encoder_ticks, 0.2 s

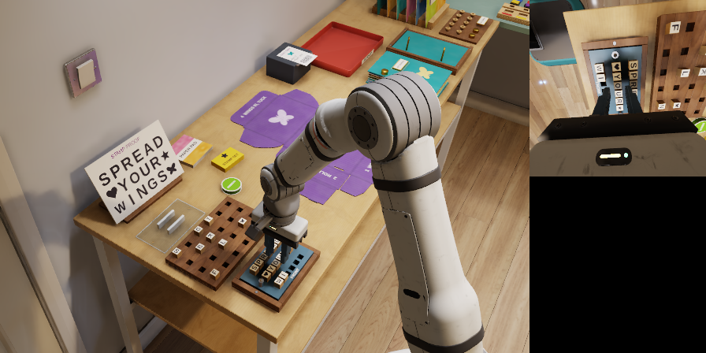R joints 25 27 121 1 32 -116, 461 -188 71, 1 0 -100, 100 0 1, 27. Torso joints 478. Base. Camera 99 466 993, 38 -63 -68, -84 -54 2
2336,2354,3426,2057,2410,729,27,478,0,0,2048

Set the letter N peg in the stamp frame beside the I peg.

2346,2410,3316,2055,2464,721,27,478,0,0,2048
